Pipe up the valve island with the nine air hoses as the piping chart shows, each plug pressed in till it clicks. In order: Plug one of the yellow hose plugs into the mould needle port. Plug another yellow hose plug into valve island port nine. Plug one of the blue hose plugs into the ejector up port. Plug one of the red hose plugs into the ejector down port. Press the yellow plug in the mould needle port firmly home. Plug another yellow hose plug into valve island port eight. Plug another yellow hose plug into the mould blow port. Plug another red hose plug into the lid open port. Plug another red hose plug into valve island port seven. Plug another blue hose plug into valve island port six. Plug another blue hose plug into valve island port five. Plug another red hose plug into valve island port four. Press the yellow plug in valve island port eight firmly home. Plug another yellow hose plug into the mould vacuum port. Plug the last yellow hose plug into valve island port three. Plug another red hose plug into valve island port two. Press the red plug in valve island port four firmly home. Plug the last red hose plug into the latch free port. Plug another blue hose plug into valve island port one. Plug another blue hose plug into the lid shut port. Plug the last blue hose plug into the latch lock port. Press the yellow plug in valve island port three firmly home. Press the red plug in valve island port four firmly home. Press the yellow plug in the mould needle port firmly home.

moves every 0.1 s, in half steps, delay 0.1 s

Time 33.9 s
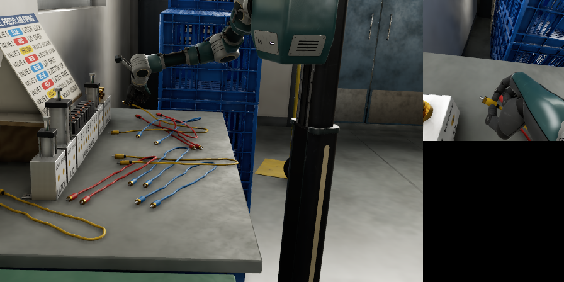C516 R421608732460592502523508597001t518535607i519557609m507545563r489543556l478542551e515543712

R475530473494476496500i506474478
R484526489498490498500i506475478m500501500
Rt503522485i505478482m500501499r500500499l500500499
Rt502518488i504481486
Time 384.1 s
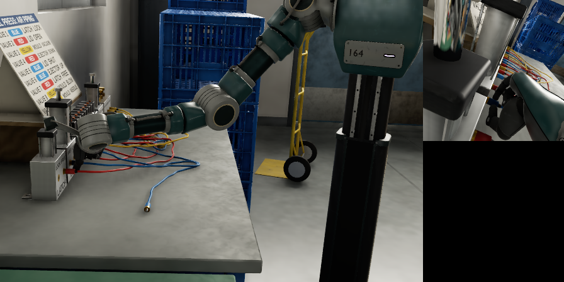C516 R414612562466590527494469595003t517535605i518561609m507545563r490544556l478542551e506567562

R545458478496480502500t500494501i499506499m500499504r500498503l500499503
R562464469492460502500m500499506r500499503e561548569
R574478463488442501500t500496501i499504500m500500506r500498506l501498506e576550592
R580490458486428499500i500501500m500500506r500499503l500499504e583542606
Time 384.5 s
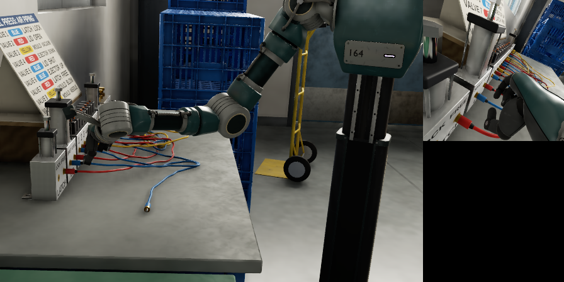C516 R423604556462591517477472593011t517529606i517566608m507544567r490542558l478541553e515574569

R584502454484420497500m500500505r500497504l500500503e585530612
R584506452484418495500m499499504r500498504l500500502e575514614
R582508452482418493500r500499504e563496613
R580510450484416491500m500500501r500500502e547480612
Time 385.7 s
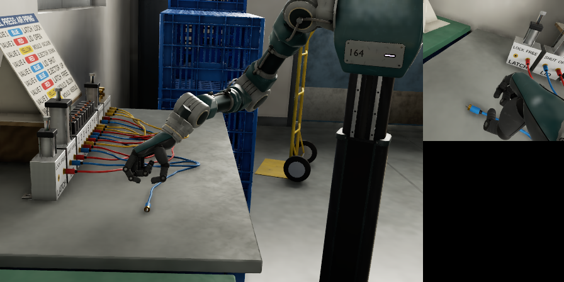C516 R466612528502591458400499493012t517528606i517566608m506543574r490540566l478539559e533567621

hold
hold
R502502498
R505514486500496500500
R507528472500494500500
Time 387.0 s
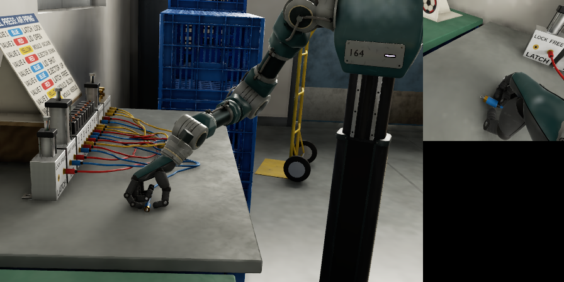C516 R468624521506591458401500486012t518528606i518566608m506543574r490540566l478539559e533571615

Rt500504500i500495500
hold
Ri501495500
Rt500502500i501495500
R502502500
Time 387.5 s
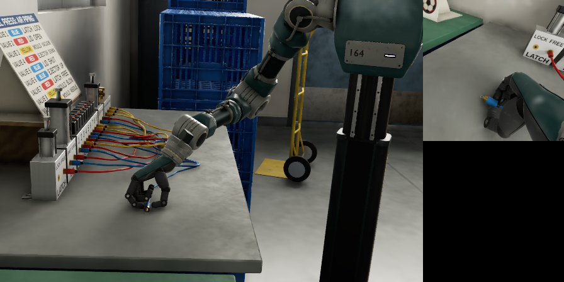C516 R468624521506591458401500486006t518532606i518562608m506543574r490540566l478539559e533571615

Rt499502500i500495500
Rt500500499i500499499
Rt500504498i500496498m500500498r500500498l501500498
Rt501508496i502493495m500500497r500500497
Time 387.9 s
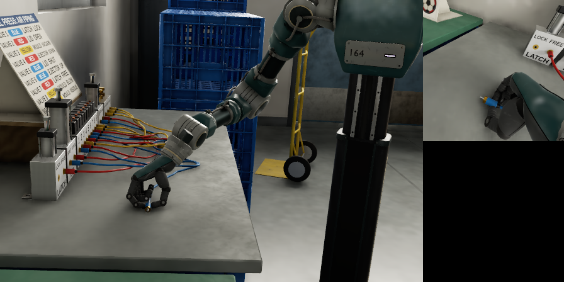C516 R468624521506591458401500486004t518532606i518558608m506543574r490540566l478539559e533571615

Rt501509496i502492496m500500497l501501497
R502492502t501509496i502491496m500500497r500500497
R502482502498500500500t500505499i500494498m500500497r500500497l501500497
R500466504492500500500t500502500i499496499m500500497l500500498
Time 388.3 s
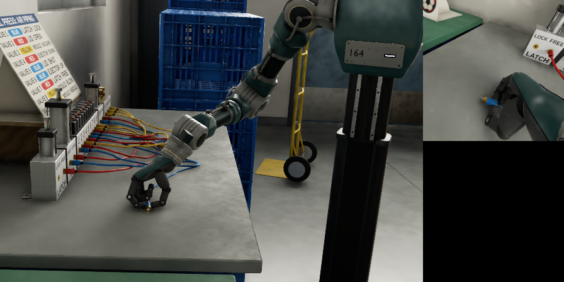C516 R468624521506591459401500486001t518534605i520558607m506543571r490540563l479540557e533571615

R502458506488500497500m500500497r500500497l500500498
R502454506486500497500m500500497l500500498
R502458508486500497500m500500497r500501497l500501498
R502472504
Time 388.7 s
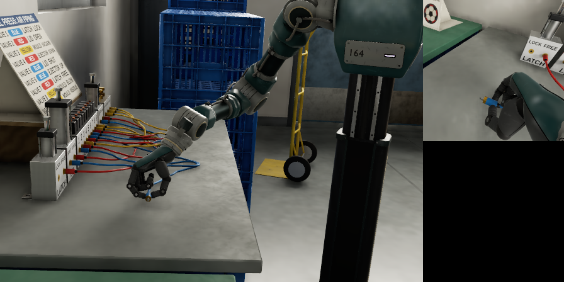C516 R468617522507588453401500486002t518534606i518558608m506543567r490540560l479540554e533568619

Rm500501498r500501498l500501498
hold
R500498500
Rm500501499r499501499l500501499
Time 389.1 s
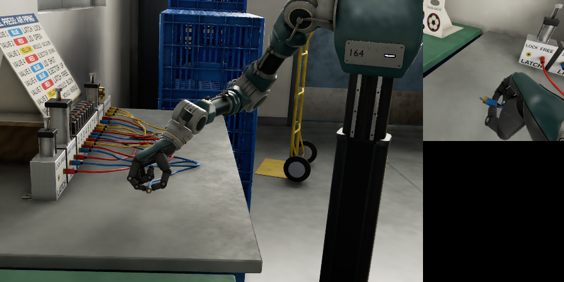C516 R468613522508586449401501486002t518534606i518558608m506544564r490541557l478541552e533567621

R492498498500508502500t501506497i502492496l500501500
R478496493498524502500t501511494i502488493e516530467
R461490488498542502500t501512493i502487492r500501500
R445488483498558502500t501514493i503487492
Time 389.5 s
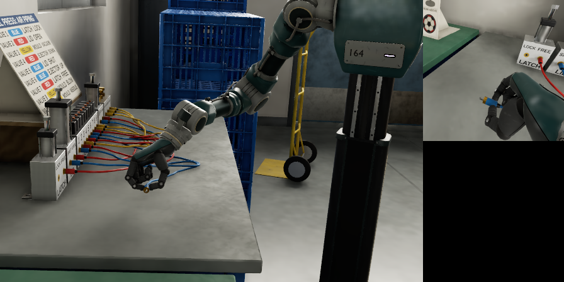C516 R466613522504586449400500492002t518534606i518557608m506545563r490542557l478542551e534569618

R433486481500568502500t502516492i503484490r500501499
R427486477500574502500t503519490i499482488e513556354
R425484478500578504500t504521487i503480486e495538348
R425484484502580504500t505524485i505478484m500500499e483520345
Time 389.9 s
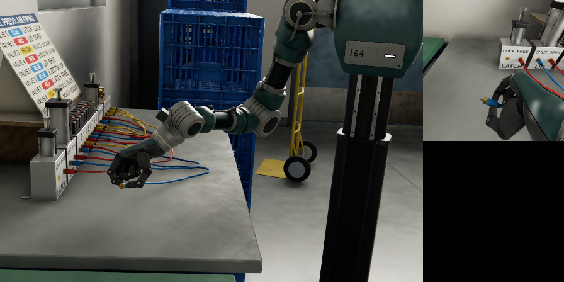C516 R454610519484585450404499529001t517535606i519557607m506545563r490543556l478542551e539582596

R432486497506580502500t505526482i506476481e471502354
R439490515508580498500t505527481i506475480
R448494536510578494500
R453496552510578490500l500500499
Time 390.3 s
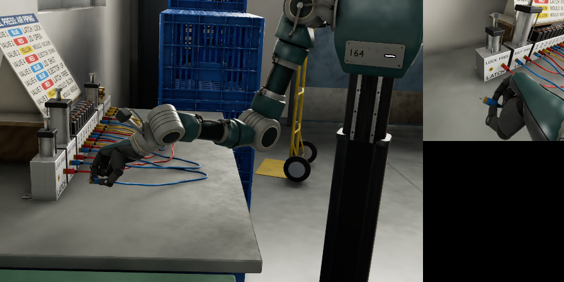C516 R436608518458586470438497578001t517535606i519557608m506545562r490543556l478542551e534583568

R459500556511572488500
R463506554509564488500
R468514541506548492500
R475524523504528496500
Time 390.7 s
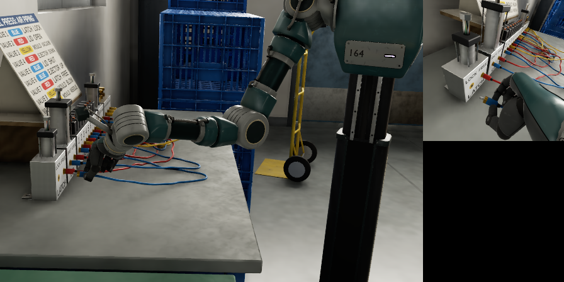C516 R427609530456590497481494598001t517536606i518557608m506545562r490543556l478542551e523576551

R486524509502512498500t505525483i506476481
R494512504t504521487i505479485m500500499r500501499
R500500502t503517490i504482488m500501498r500501498l500501499
Rt502513493i503486491
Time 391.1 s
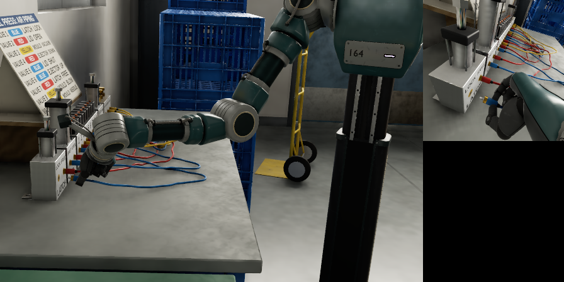C516 R423613533458591504494492600001t518535606i518557608m506545562r490543556l478542550e518571547

Rt502512494i503487492m501500500
Rm500499501r500500501l501499501
hold
R498498500500502496500
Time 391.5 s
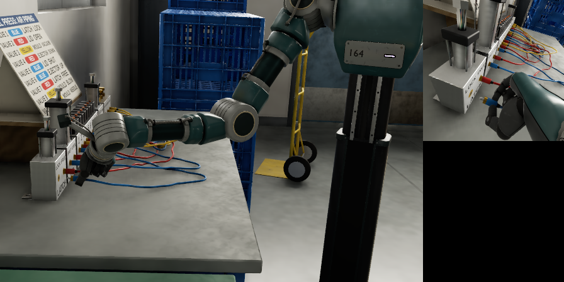C516 R423613533458591504494493600002t518535606i518557608m507545561r490544554l477543550e518571547

R490496500501504488500
R482494501499506484500
R480496501499506486500
R482498501
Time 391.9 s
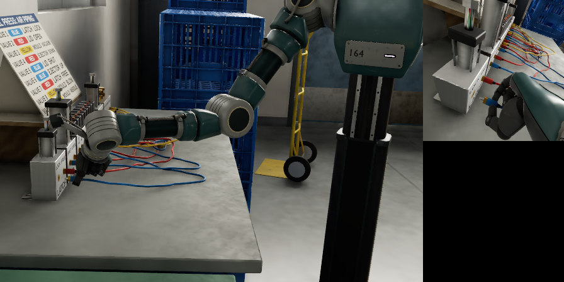C516 R421613533464593505496493600001t518535606i518557608m506545562r490544556l478542550e513567545

R488498499500502498500
R490496502
R492494500
R494496500
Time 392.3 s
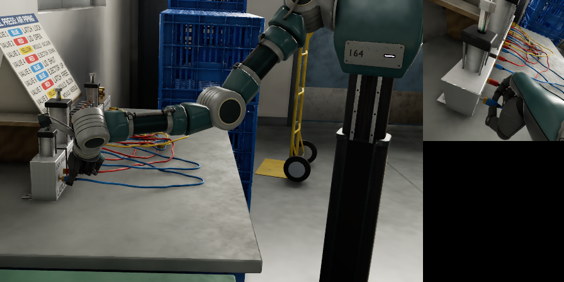C516 R418613533467594506498493600001t518535606i518557608m506545562r490544556l478542550e509563543

Rt503516492i504485490m500500501
Rt503519489i504482487
Rt504521487i505480485
Rt504523485i506478483
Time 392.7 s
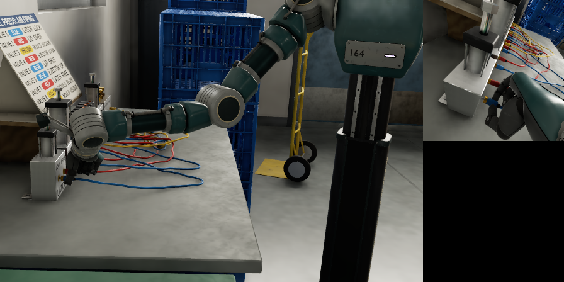C516 R417613533467594506498493600001t518535606i518557608m506545562r490544556l478542550e508562542

R496496500t505527482i507475479
R492496500
R488494497
R482492497
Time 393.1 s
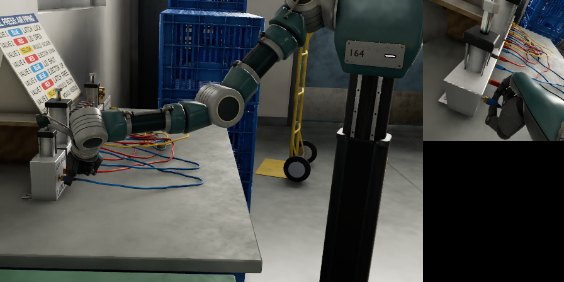C516 R417613533468594506498493600000t518536606i518557608m506545563r490544556l478542550e508561542

R480492497
R478492497
R476492497t505525482
hold
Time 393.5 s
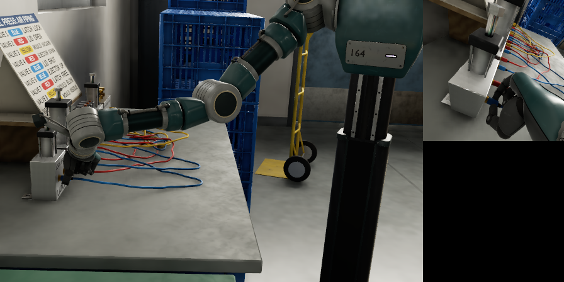C516 R415613533468594506499493600000t517537605i518558608m506545563r490544556l478542550e505558541

hold
R494494500
R502496502
R504496502
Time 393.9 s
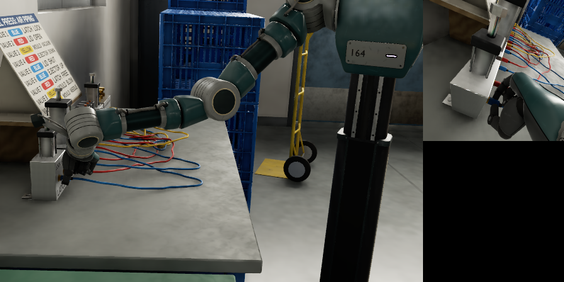C516 R415613533468594506498493600000t515538605i518559608m506545563r490544556l478542550e505558541

hold
hold
Rt504520486i505477484
Rt502508495i502490495
Rt500499500i500500501
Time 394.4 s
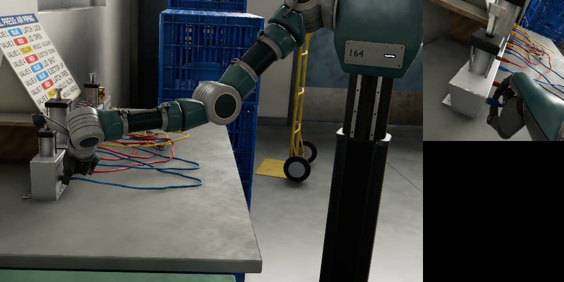C516 R415613533467594506498493600000t516537605i518559608m506545563r490544556l478542550e506560542

Rt500499500i500501500
Rt500499500i500502500
Rt501498500i500502499
Rt500495501i499504499m500500501r500499501l500500501
Rt501492501i499506499m500499505r500498504l500499504
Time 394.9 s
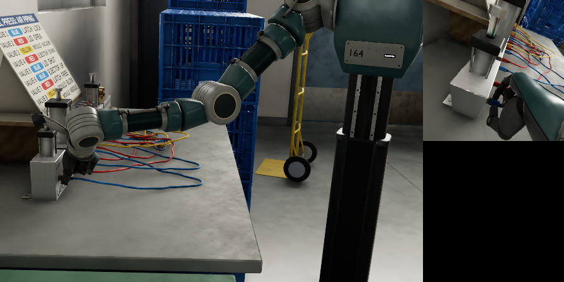C516 R415613533467594506498493600004t516535605i518562609m506545563r490544556l478542550e506560542

Rt501494500m500499506l501497504
Rt501497500i500502500m500500506r500498506l500499504
R506496502m500500506r500499504l500500502
R516482501m500500505r500500504l501499503
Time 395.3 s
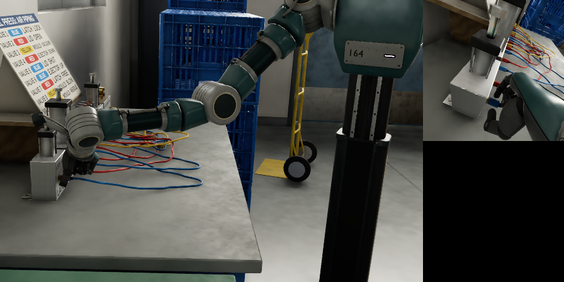C516 R415612533467594506498493600013t517528606i517567608m506544568r490542559l478540554e506560542

R530462499m500499504r500500503l501498503
R544440500l501499503
R552426500r500500502
R554424501r500500502
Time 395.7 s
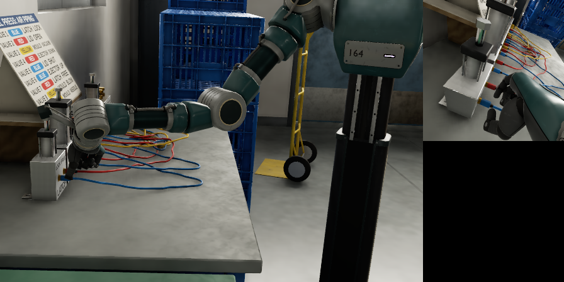C516 R418608532467594506498493600013t517528606i517567608m506544573r490541564l479538558e511565543

R552430498l500500501
R544442498e523510487
R534454498e523504475
R522472499e515500479
